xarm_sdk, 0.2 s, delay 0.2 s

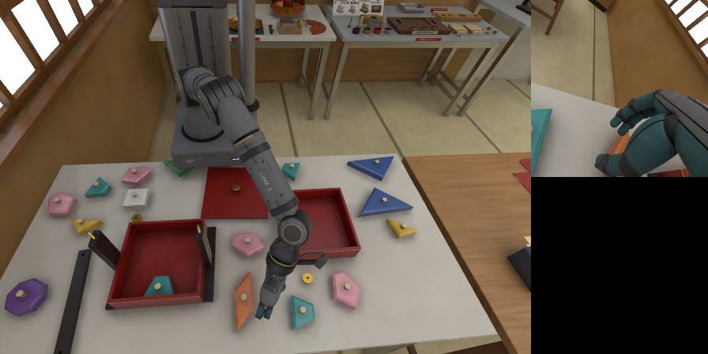R 619 170 80, 0 0 -100, 80 -60 0, 34, tips 13 16 104, 20 63 105, 6 62 105. Base. Camera 786 114 754, -63 10 -77, 11 99 4
arm.set_servo_cartesian([618.8, 169.8, 79.9, -179.9, -0.1, 53.4])
arm.set_gripper_position(356)
arm.move_thumb(12.6, 16.2, 104.1)
arm.move_index(20.2, 62.8, 105.2)
arm.move_middle(5.6, 62.3, 104.7)
base.move(0.0, 0.0, 0.0)

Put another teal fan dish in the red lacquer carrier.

arm.set_servo_cartesian([634.4, 252.4, 68.8, -180.0, -0.3, 70.4])
arm.set_gripper_position(359)
arm.move_thumb(12.7, 15.6, 104.6)
arm.move_index(19.5, 63.2, 105.0)
base.move(0.1, -0.1, 0.0)
